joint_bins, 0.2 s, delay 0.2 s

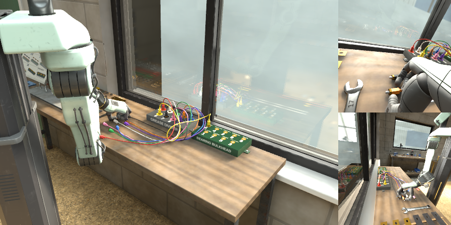R joints -88 19 98 -40 -91 80, 228 594 0, 6 35 -94, 99 7 9, 15, tips 22 33 129, 23 80 131, 8 53 89, -14 48 80. Torso joints 536. Base. Camera 182 -883 742, 19 88 -44, 98 -21 0

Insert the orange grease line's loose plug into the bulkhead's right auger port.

128 128 128 128 128 128 16 128 128 128 128 126 128 128 128 128 128 128 128 128 128 128 128
